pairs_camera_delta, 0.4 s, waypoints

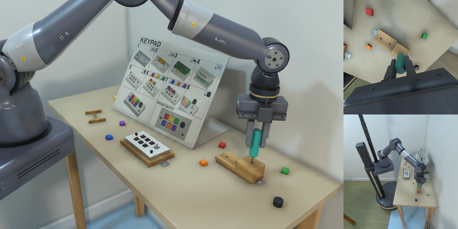R 212 70 792, -3 91 42, 100 5 -3, 24. Camera 1308, 1 -90 -43

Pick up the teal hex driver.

position x=+0 y=-15 z=-8 grip=-24
